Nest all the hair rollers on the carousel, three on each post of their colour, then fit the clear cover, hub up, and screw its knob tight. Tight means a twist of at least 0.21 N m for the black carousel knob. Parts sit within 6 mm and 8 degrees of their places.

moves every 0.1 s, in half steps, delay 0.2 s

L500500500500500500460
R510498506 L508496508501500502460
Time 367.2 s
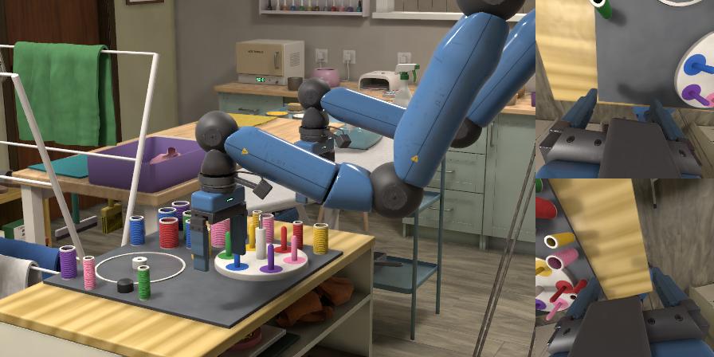C514 R524630713500600500560500580094e600585691 L475630608500600500560500580094e551595596

R525494516501500502500 L518492520503500503460
R546492531504500505500 L535488538507500509500
R569490545506500507500 L551482557510500514460
R581486554507500511500 L560476568514500519465
R584484558510500512500 L564474574516500520500
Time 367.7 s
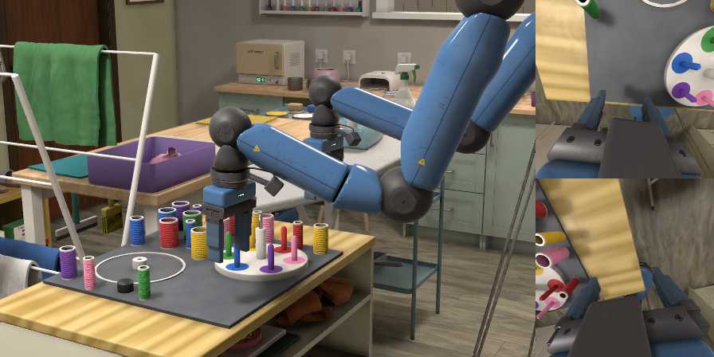C514 R531629718498600502560500580094e605589692 L481628614495600504560500580058e556597596

R585486560511500511500 L564476576518502520500
R582486558510500512500 L562476574518502522500
R582486558510502512500 L561476572515500517500
R582486558511502511500 L565478571509500510500
R582486558511500511500 L564480567
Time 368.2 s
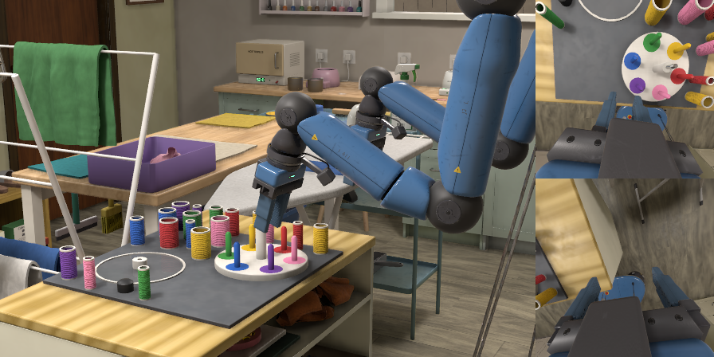C514 R555625734485598510560501580094e625597691 L498621634476595518560500580030e576602595

R582486558510500512500 L558480561
R580486557509500510500 L545484550
R575486552508500508500 L530490535
R559490540505500505500 L517494518
R540494526503502503500
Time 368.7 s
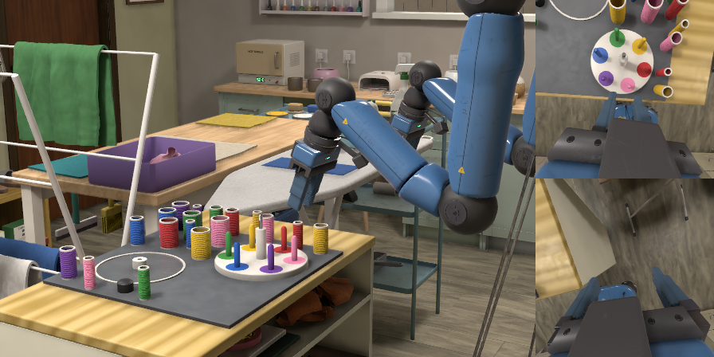C514 R578621750475595519560500580094e640601687 L514616651473594520560500580030e582602594

R523496514
hold
hold
hold
hold
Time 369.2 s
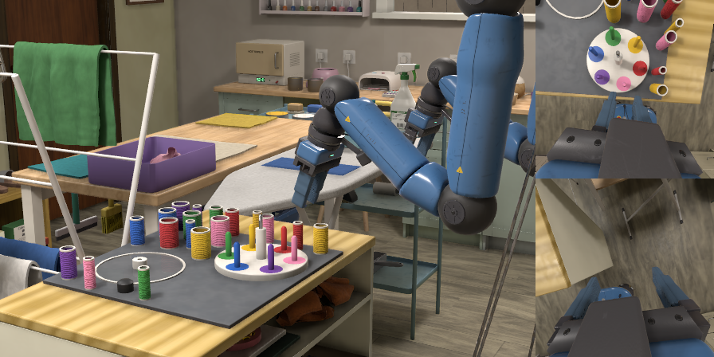C514 R585619755472594521561500580094e644602686 L515616652473594521560500580030e582602594

B502501501
B508502505
B516505510
B524507514
B529509516
B532510518
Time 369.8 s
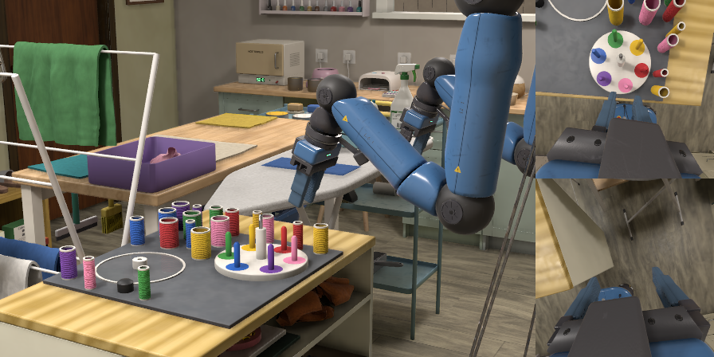C514 R581619755472594521559500580094e639602687 L512615651472594520559500581030e579602595

B533511519
B531510518
B527508516
B521506513
B514505509
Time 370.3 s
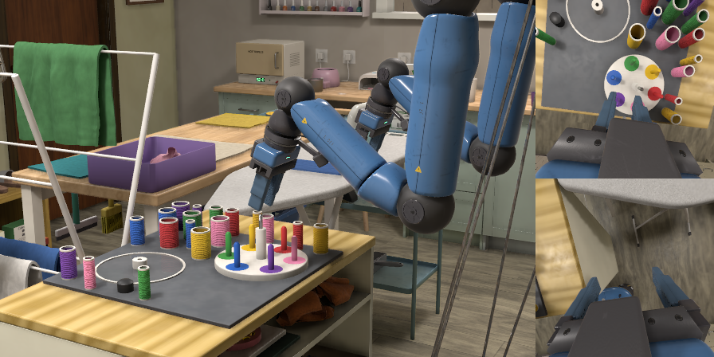C514 R553620758471594519554500584094e617602693 L492616649472594518554500584030e563602596

B507502504
hold
hold
hold
hold
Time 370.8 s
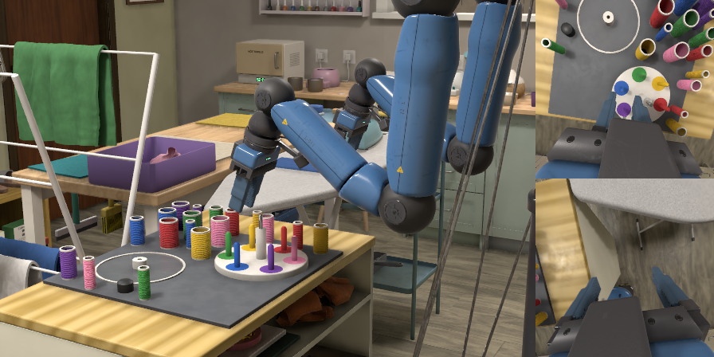C514 R542620758471594518551500586094e608602695 L484616647471594518551500586030e557602597

hold
L484506490
L471510480
L452514467
L439520457
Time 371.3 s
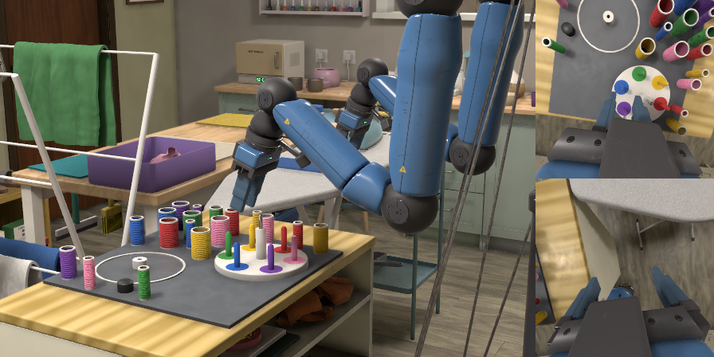C514 R543620758471594518551500586094e609602695 L484616646471594518551500586030e557602597

L429524450
L423526447
L421526448
L423526449
L423524449
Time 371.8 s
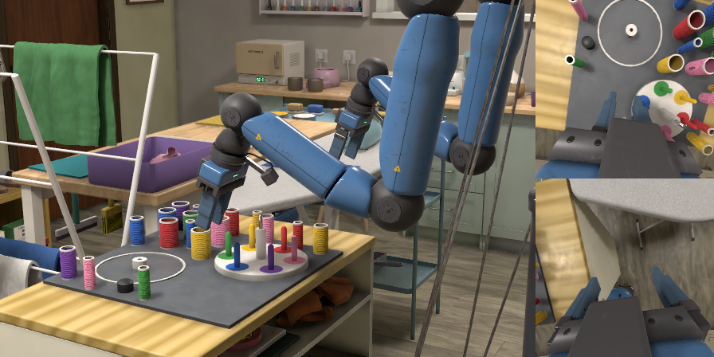C514 R543619758470594518551500586094e609602695 L466622635471594518551499586030e550601598

L425524449
L430522452
L439518459
L455514471
L473508480
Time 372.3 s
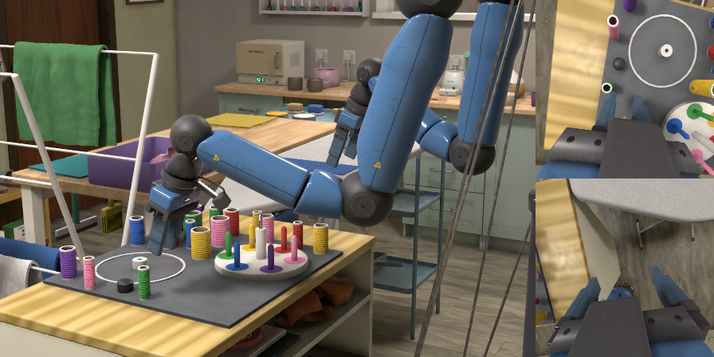C514 R543620758470594518551500586094e609602695 L445629621471594518551499586030e537599598

L488504490
L498500498
hold
hold
hold
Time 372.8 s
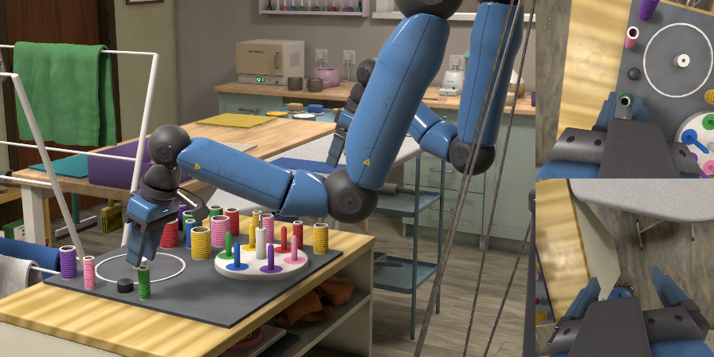C514 R543620758471594518551500586094e609602695 L438632616471594518551500586030e532597597

hold
L502516502
L506530501500498500500
L506534501
L504530499500500500487
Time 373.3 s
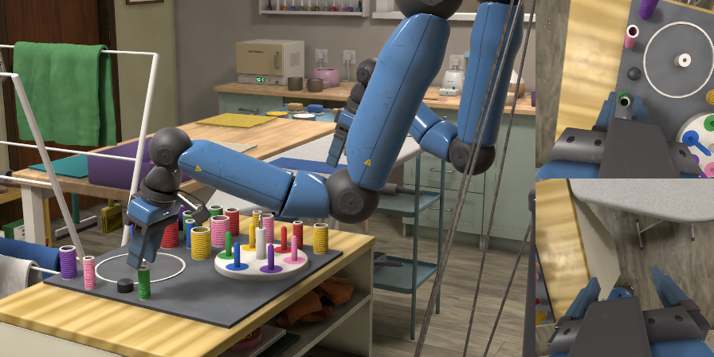C514 R543620758471594518551500586094e609602695 L439634616471594518551500586030e533597597

L500520500
L500510500
hold
hold
hold
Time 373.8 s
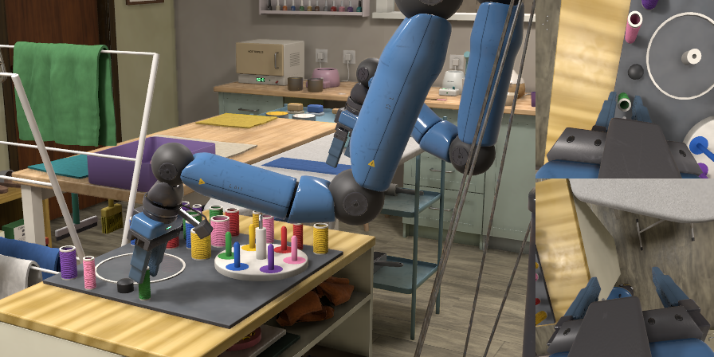C514 R543620758471594518551500586094e609602695 L439640616471594517551500586028e535598597

L500496500
L500482500
L502464502
L513446516
L526436534
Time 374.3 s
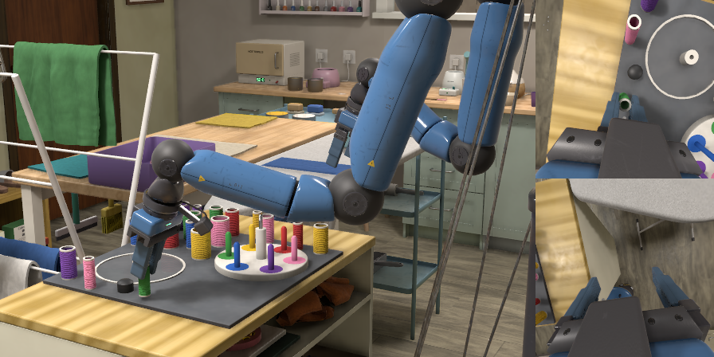C514 R543620758471594518551500586094e609602695 L439637616471594517551500586021e534598597

L540438550
L551446565
L556456572
L561466575
L561478577
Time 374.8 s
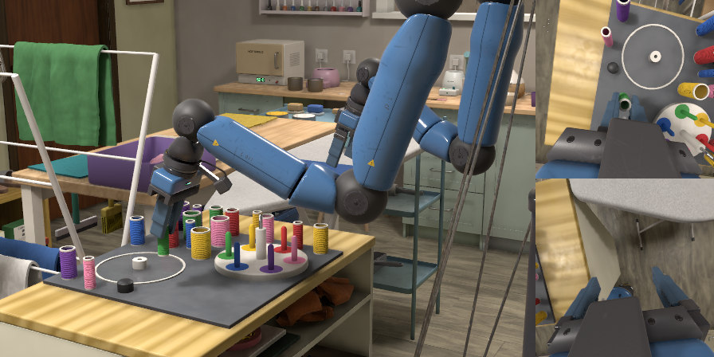C514 R543620758471594518551500586094e609602695 L449621629470594517551500586021e536598600

L561488579
L563496579
L561498579
L558500574
L550502563
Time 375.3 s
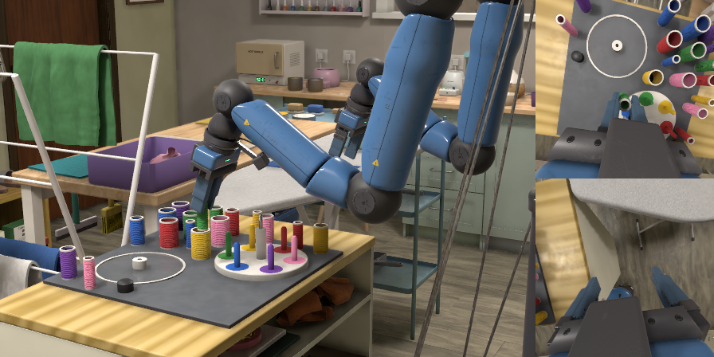C514 R543620758471594518551500586094e609602695 L466617651471594517551500586021e543600604

L535506545
L520510527
L510506513
hold
hold
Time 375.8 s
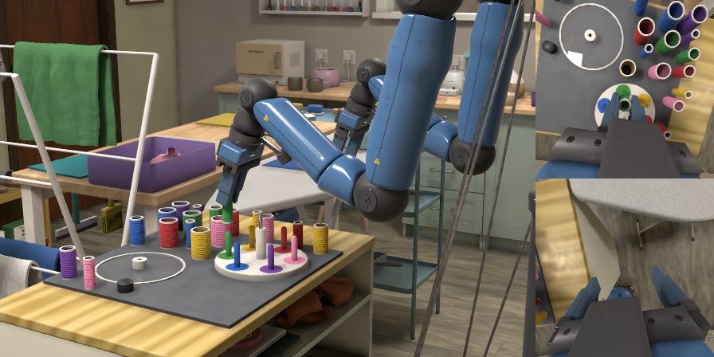C514 R543620758471594518551500586094e609602695 L477619664471594517551500586021e547600607

hold
hold
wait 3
L502520500
L502544500
L502564500
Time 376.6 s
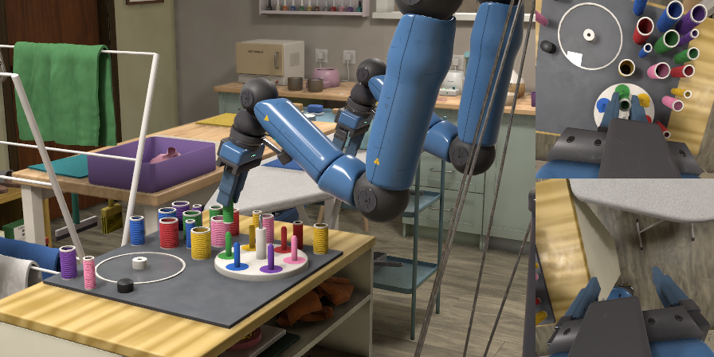C514 R543620758471594518551500586094e609602695 L477618664471594517551500586021e547600607

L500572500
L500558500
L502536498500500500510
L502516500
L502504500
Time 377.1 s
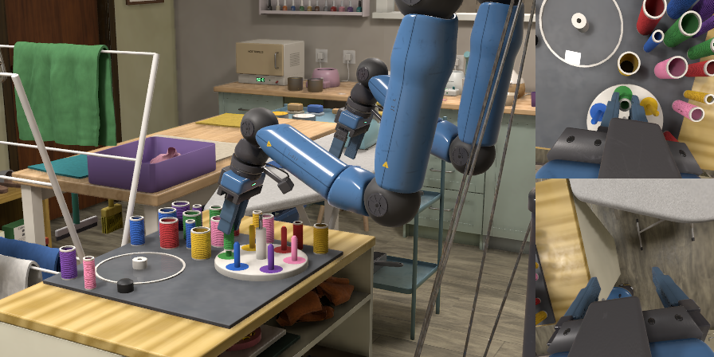C514 R543620758471594518551500586094e609602695 L477634664471594517551500586021e551601603

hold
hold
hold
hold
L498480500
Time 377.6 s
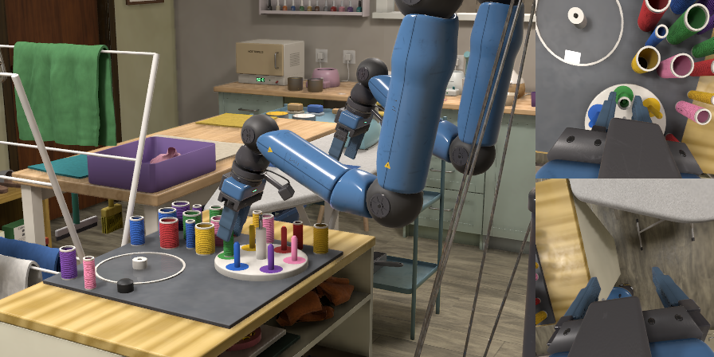C514 R543620758470594518551500586094e609602695 L477636664471594517551500586031e552601603

L494462503
L470462515
L444472529
L427484548
L423496563
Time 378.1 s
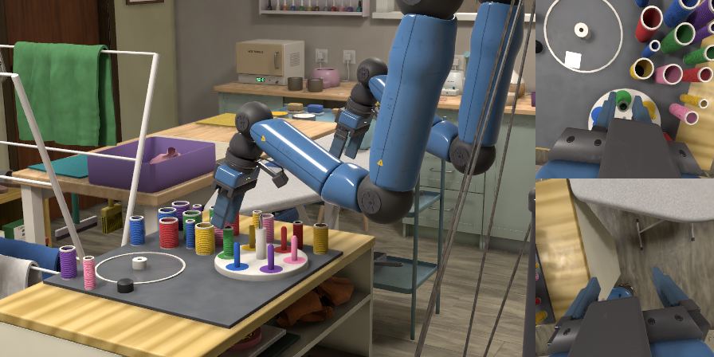C514 R543619757470594518551500586094e609602695 L472629666471594517551500586031e548600606

L437504575
L459508575
L479510560
L494510539
L501506518502500502500
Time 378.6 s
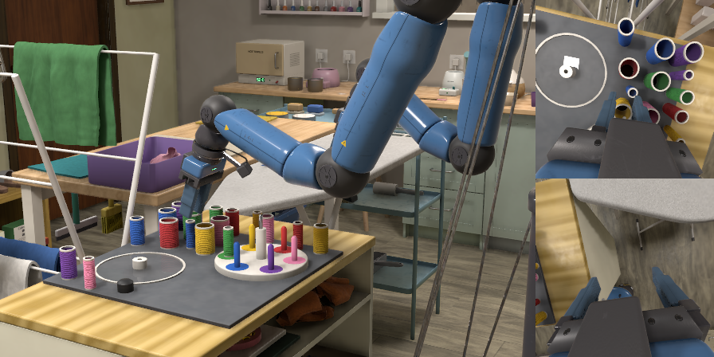C514 R543620758471594518551500586094e609602695 L456630684471594517551500586031e532593621

L501502504
hold
hold
L500518500
L500536500
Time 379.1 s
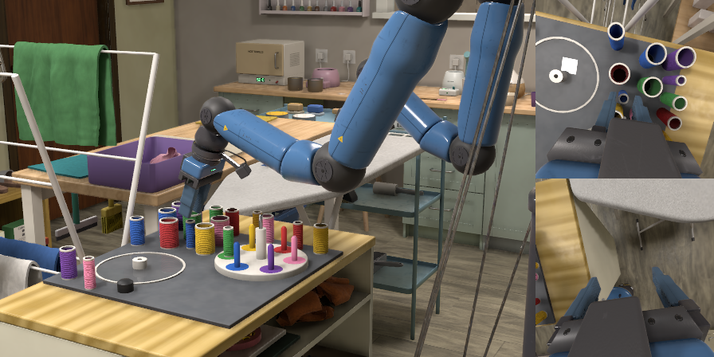C514 R543619758471594518551500586094e609602695 L455631688471594518551500586031e530591624

L500538500
L500532500500500500487
L500520500
L500508500
hold
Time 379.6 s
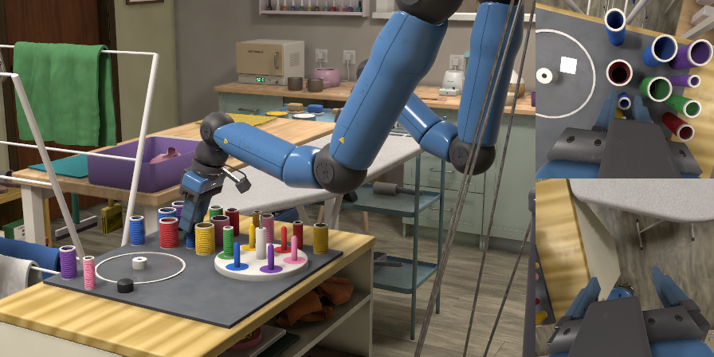C514 R543620758471594518551500586094e609602695 L455640688471594517551500586031e531591623

hold
hold
L502498498
L502480498
L500456500
L498428502
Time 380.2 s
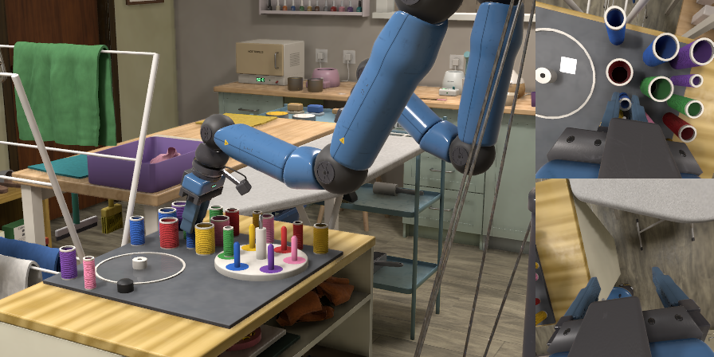C514 R543620758471594518551500586094e609602695 L455639688471594518551500586021e531591623

L503410495
L521424466
L540450435
L554472417
L558484408
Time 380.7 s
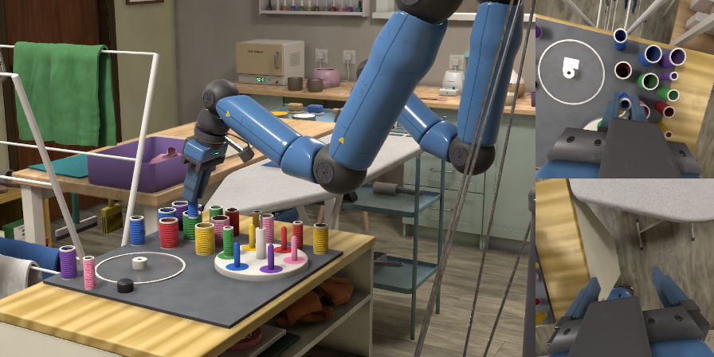C514 R543620758471594518551500586094e609602695 L458621683471594518551500586021e530591623

L560494405
L560500407
L557502414
L551504423
L537508441
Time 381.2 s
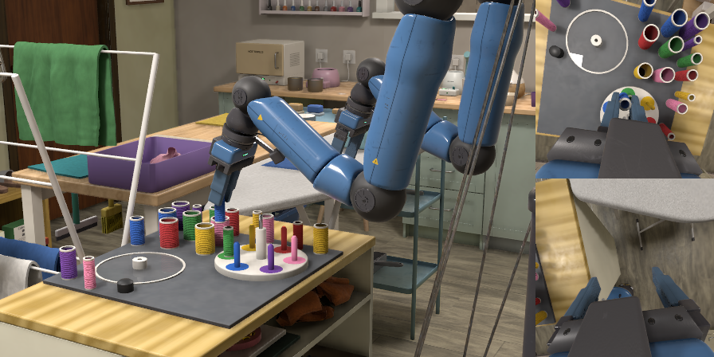C514 R543619758470594518551500586094e609602695 L474617658470594518551499586021e545600607

L523512464
L510508484
hold
hold
hold
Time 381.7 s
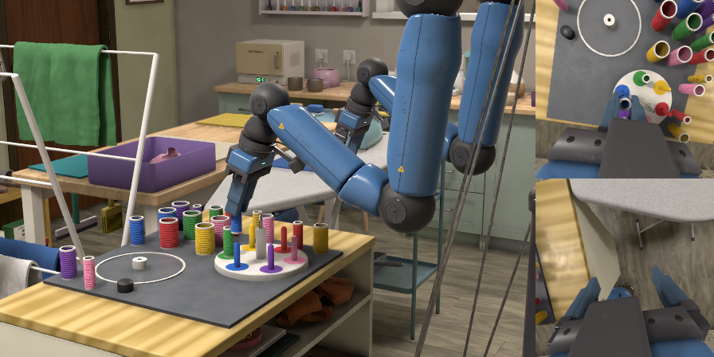C514 R543619758470594518551500586094e609602695 L481618647470594518551499586021e556602598

hold
L502520500
L502544500
L500564500
L500572500
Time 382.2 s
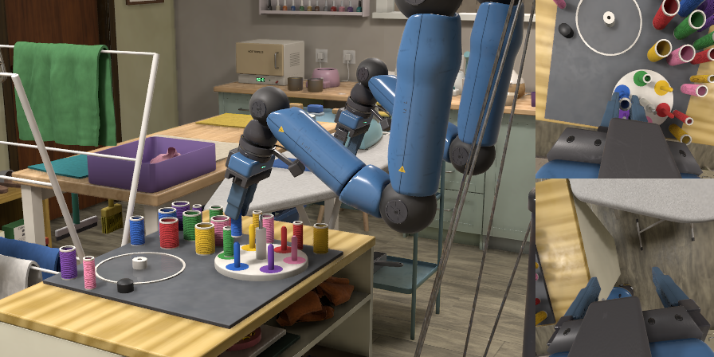C514 R543620758470594518551500586094e609602695 L481622648471594518551500586021e557602597

L500558498
L500534500500500500510
L502516500
hold
hold
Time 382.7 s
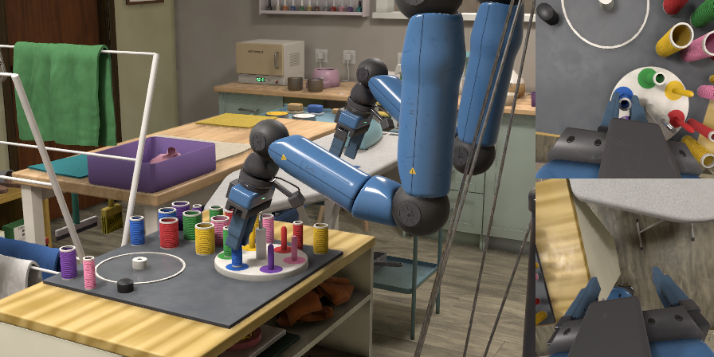C514 R543620758471594518551500586094e609602695 L481636647471594517551500586021e562602594

hold
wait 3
L500480500
L498458500
L491438497
L477428494
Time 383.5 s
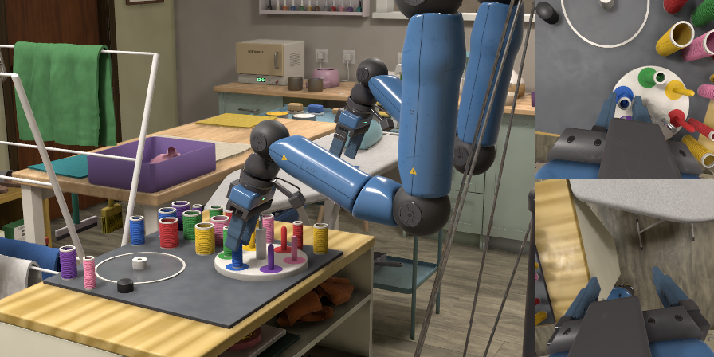C514 R543620758471594518551500586094e609602695 L481635647471594518551500586031e562602594

L443450487
L412482480
L397498476
L395500474
L395500474
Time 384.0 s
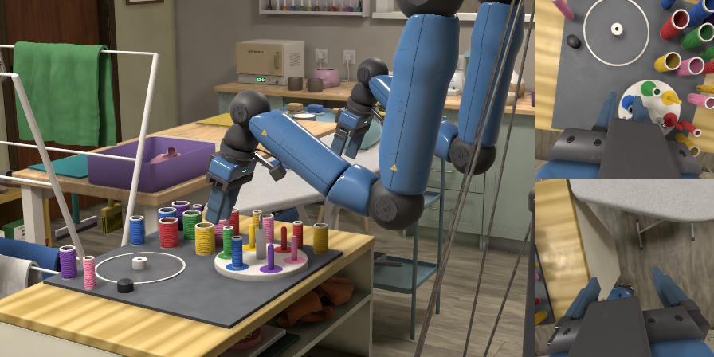C514 R543619758470594518551500586094e609602695 L472622645471594518551500586031e550601600

L397500476
L397500476
L397500476
L397504476
L399512476
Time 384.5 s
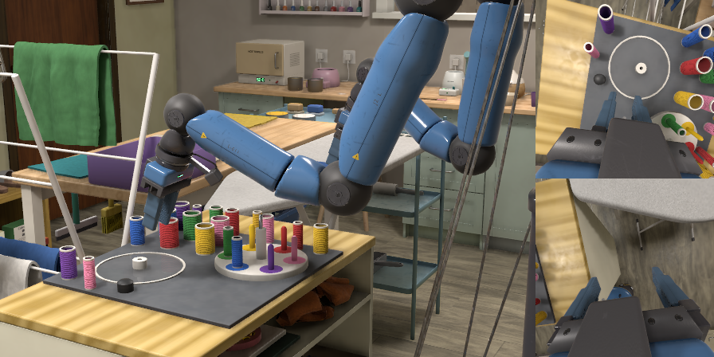C514 R543619758470594518551500586094e609602695 L440622638471594518551499586031e528595605

L411524478
L426534483
L452536489
L475532494
L492518499
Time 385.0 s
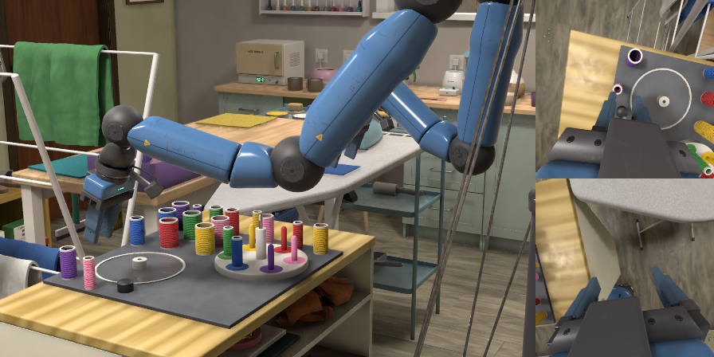C514 R543620758471594518551500586094e609602695 L414627631472594518551499586031e509584605

L500506500
hold
hold
L502518500
L502534500
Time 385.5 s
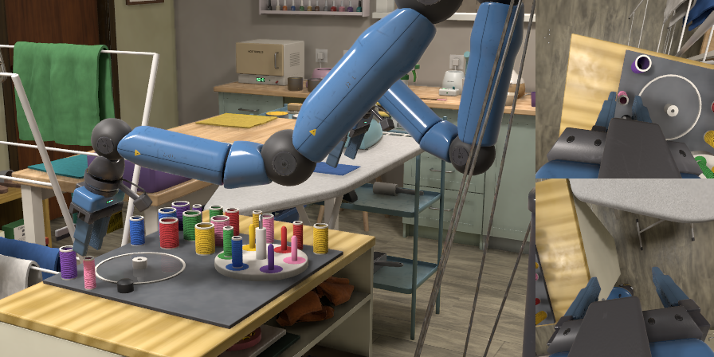C514 R543620758470594518551500586094e609602695 L411631631471594518551500586031e506582605

L502538500
L500530500500500502487
L500518500
L502508500
hold
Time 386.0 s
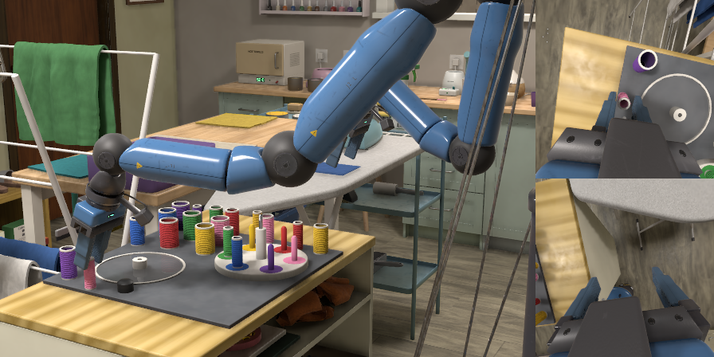C514 R543620758471594518551500586094e609602695 L411639631470594518551500586031e507583605

hold
hold
L500498500
L500482500
L504462501
L528448508
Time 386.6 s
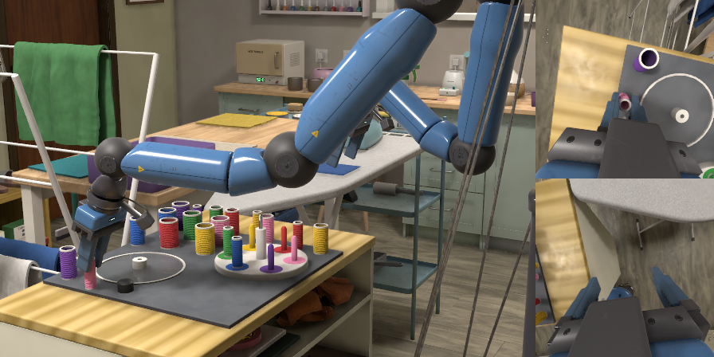C514 R543620758470594518551500586094e609602695 L411640631470594518551500586021e507583605

L553444514
L576450520
L591458524500500498500
L599464525
L599468525
